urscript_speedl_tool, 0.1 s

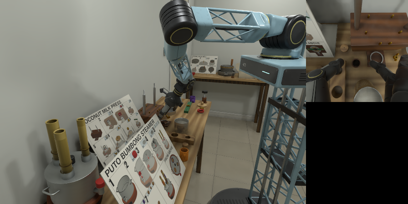R 60 489 1124, -45 86 23, 44 -1 90, 74, tips 0 -50 176, 30 122 159, 0 47 178, -30 124 157. Base. Camera 605, 0 34 94, 100 1 0

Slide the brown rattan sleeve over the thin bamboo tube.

speedl(in_tool([-0.019, -0.002, 0.024, 0.00, 0.00, 0.00]), a=5)
rq_move(134)
set_thumb([0.000, 0.024, -0.004])
set_index([0.000, 0.000, 0.000])
set_middle([0.000, -0.022, 0.000])
set_ring([0.000, 0.000, 0.000])
set_base([0.000, 0.000, 0.00])
